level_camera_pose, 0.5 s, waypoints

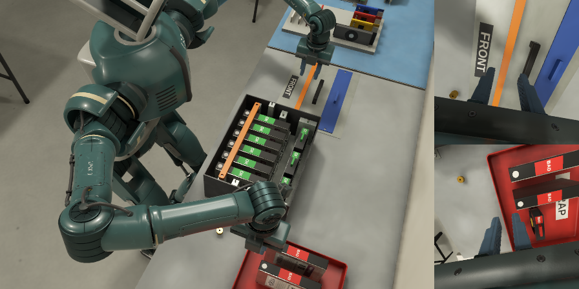R 80 828 318, 0 100 0, 92 0 -40, 18. L 305 928 963, 0 100 1, 92 0 -40, 37. Base. Camera 1017, -1 81 58, 100 1 0
R520707330500600500592500460018 L576732491500600501592500460037 B500500500

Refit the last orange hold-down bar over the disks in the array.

L576750491501600501592500460037
